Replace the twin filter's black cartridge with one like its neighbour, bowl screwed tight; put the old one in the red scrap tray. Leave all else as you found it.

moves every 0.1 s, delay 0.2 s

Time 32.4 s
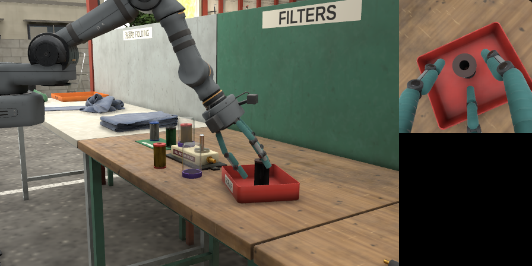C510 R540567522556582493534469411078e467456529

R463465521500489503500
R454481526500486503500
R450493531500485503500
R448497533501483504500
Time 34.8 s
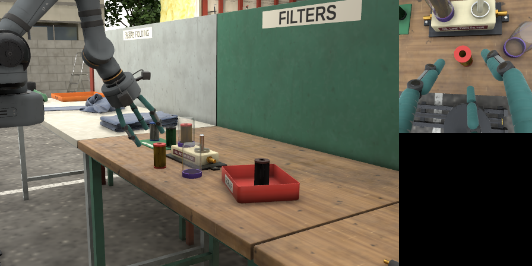C510 R461557573540583538590472465078e419440533

R512526513
R511520511
R508514507
R503507504
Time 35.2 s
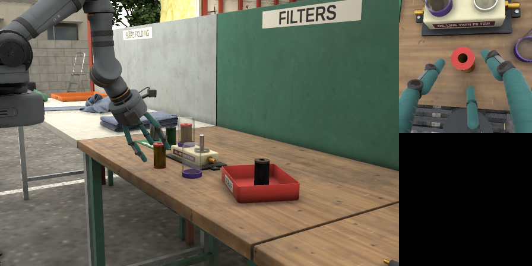C510 R466570578540583538590473465078e427451542

R501502501
hold
hold
R500500500500500500465
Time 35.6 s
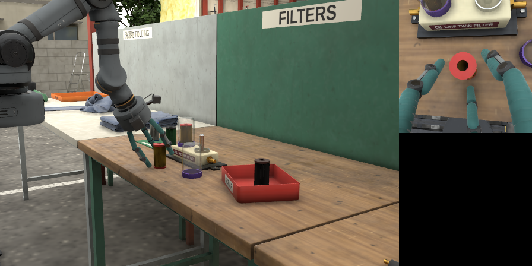C510 R468574580540583538590473465078e430455544

hold
hold
hold
hold
hold
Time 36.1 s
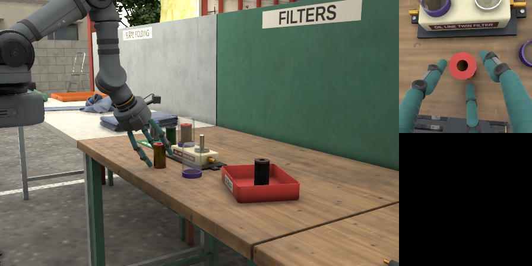C510 R468574580540583538590472465067e430455544

hold
hold
R500493500
R500482500
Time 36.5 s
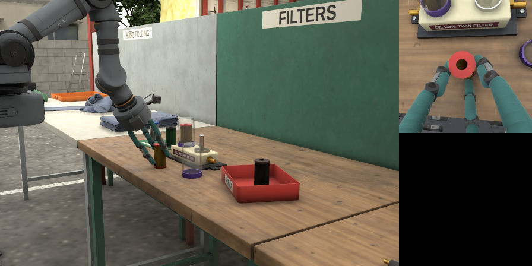C510 R468574580540583538590472465046e430455544

R504469501
R509458503500501500500
R515453505500502500500
R522454507499503500500
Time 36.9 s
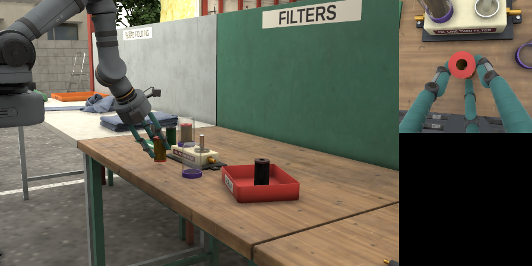C510 R468567580541583538590472465046e427449541

R531460508500505500500
R538471511500507500500
R542481512500508500500
R546490514500509499500
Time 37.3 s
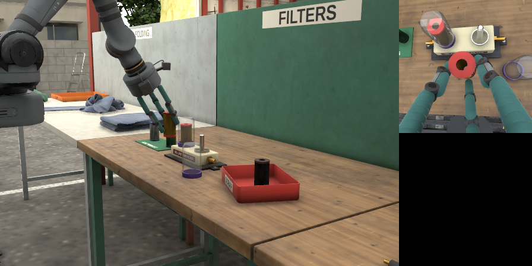C510 R478547582542583536588473461046e423437534

R544497513500509499500
R532506508500506498500
R520511504500504498500
R509507500
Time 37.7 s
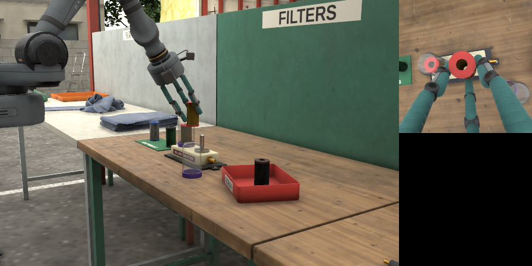C510 R497542588545584531583474451046e434434543

R503502500
hold
hold
R499506499
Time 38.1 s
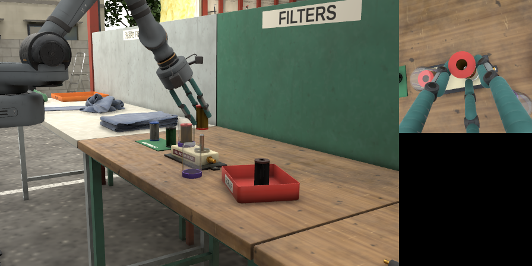C510 R502544589547583529581473448046e438437546

R499511499
R500512499
R500511500
R500515500
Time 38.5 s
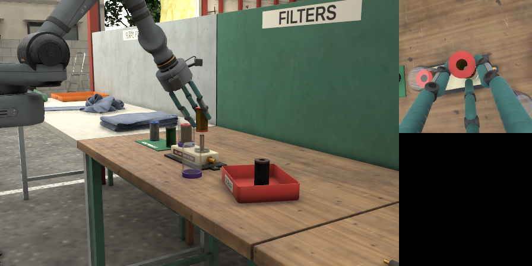C510 R502547589547583529581472448046e438439547

R499520500
R501525501
R500525501500500500500
R500521501e503518501
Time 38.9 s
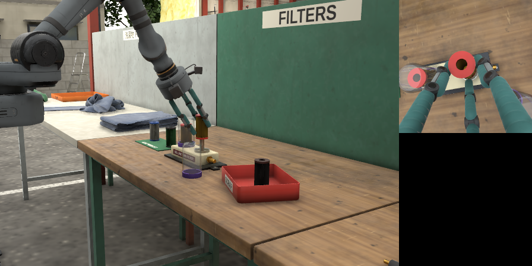C510 R502554588547583529581472448046e441444547

R500515501e502514501
R500508501e501506501
Re500503500
hold
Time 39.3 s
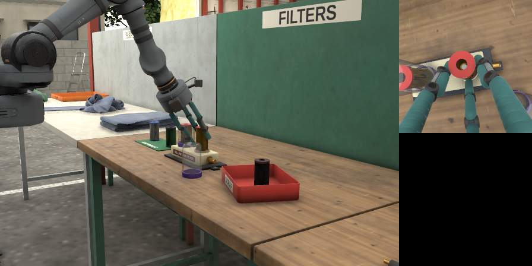C510 R502563588547583529580472448046e442452547

hold
R500501501500500501536
hold
hold
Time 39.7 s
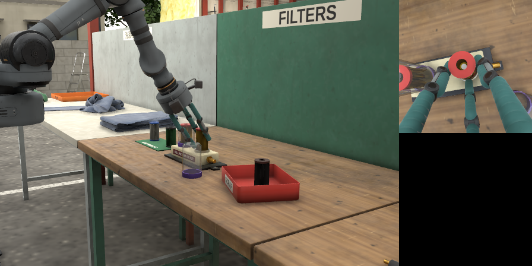C510 R502563588547583529580472448046e442453547

hold
hold
hold
hold
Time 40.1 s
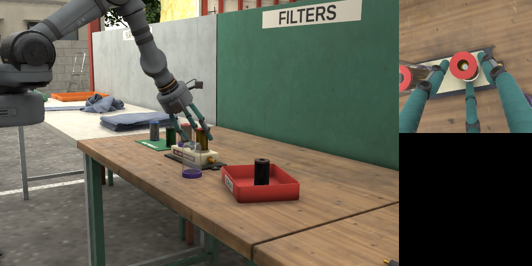C510 R502564589547584529581473448066e442453548

hold
R499498500
R498489499
R496478497499498499500
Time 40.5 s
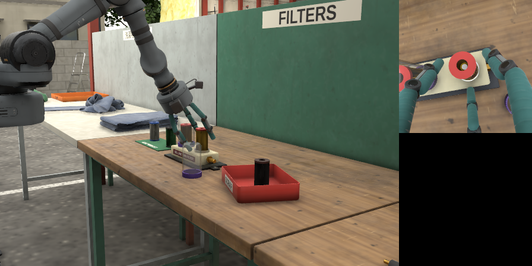C510 R502564589547584529581473448082e442453547

R495468496494492499500
R494463495490485499500
R494472492485476498500
R495483485480469498500
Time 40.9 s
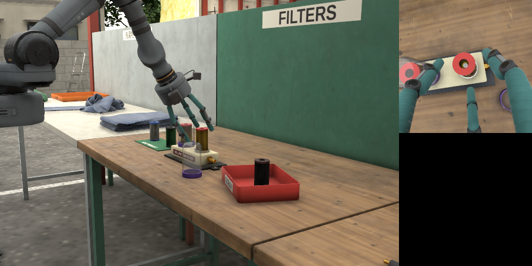C510 R500554587546584528583470453082e440444546

R496492480478464498500
R496500476478460498500
R498503472479459499500
R499504470480458500500
